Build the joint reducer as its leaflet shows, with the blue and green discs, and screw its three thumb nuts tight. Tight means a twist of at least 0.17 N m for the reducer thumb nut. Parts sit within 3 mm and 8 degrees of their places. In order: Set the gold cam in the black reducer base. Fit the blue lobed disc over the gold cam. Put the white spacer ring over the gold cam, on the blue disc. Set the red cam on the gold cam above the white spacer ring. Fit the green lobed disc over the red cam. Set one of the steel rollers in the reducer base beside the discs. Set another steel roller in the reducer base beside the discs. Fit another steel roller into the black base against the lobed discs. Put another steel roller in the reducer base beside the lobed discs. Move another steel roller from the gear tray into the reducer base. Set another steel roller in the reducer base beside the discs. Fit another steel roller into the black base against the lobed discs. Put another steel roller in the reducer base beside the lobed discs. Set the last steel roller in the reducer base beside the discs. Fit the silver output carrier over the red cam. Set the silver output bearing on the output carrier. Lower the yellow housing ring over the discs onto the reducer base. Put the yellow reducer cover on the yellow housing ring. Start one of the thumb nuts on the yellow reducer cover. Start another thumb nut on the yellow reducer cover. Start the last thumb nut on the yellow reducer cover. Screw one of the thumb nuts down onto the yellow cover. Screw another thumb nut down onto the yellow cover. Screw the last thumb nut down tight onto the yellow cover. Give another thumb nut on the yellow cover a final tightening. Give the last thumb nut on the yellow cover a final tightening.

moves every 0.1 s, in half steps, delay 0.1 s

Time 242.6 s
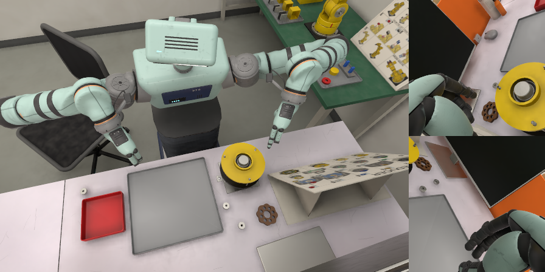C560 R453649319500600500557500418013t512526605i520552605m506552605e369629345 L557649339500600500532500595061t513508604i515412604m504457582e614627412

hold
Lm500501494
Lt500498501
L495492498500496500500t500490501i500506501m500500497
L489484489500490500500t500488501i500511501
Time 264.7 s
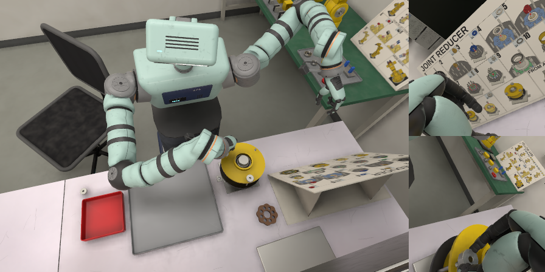C560 R521672334500600500578500563009t513523604i513553605m505538552e442663311 L603649365500600501443500582020t513484605i513438606m505464562e594621457

hold
R497498503t501521493
hold
hold
R498500501t501519494
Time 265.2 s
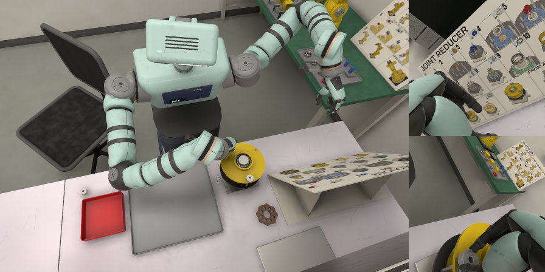C560 R521674334500600500578500563009t512523604i513553605m505538552e442664311 L603649365500600501443500582020t513484605i513438606m505464562e594621457

R498504501500506500500t501518494i503483494
R498502501500542500500t502517495i503484495
R498500501500580500500t502516495i503485495e466492493
R498500501500594500500i502486495
R496500500499596498500t503515496e477460492
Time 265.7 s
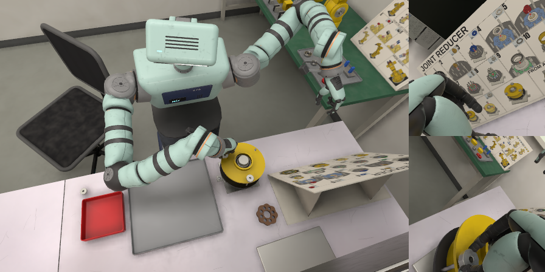C560 R521675334499600500593501536009t511523604i514553605m505538552e438663310 L603649365500600501443500582020t513484605i513438606m505464562e594621457

R496500500499598498500
R496498502499598498500t504514496e511426500
R496498500500598500500
R496498500500598500500t504513496
R496498500500598500500
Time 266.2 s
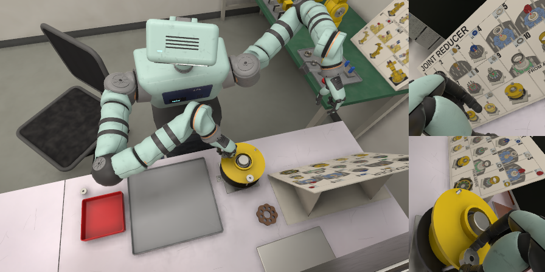C560 R522675334500600501585501447009t511524604i513554605m505538552e438645310 L604649365500600501443500582020t513484605i513438606m505464562e594620457

R494498502500600500500
R494498502498600501500e573390558 Le503500497
R494498501498598501500
R494498502498598501500e572394593
R494498502498592501500e571388622
